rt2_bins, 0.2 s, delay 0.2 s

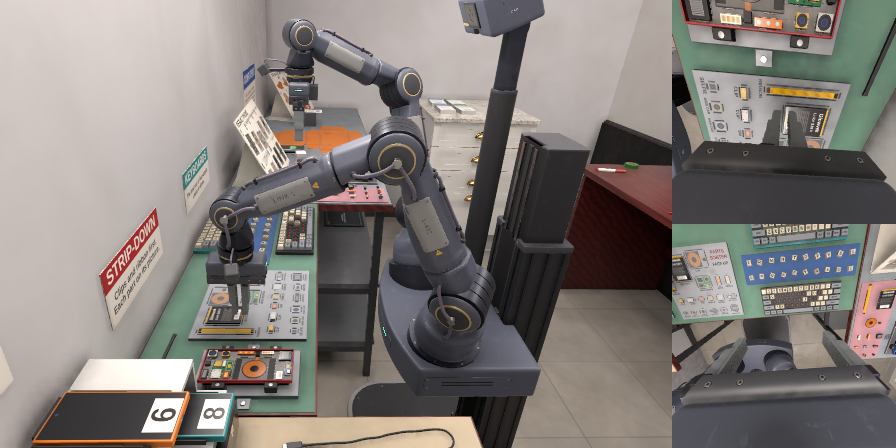R 395 -207 324, 0 0 -100, 0 -100 0, 110. L 504 166 47, 0 -2 -100, 100 -1 0, 10. Base. Camera 355 907 604, -5 -90 -44, -100 4 3

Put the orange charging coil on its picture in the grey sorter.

0 128 128 128 128 128 128 0 116 157 130 108 128 128 222 128 128 128
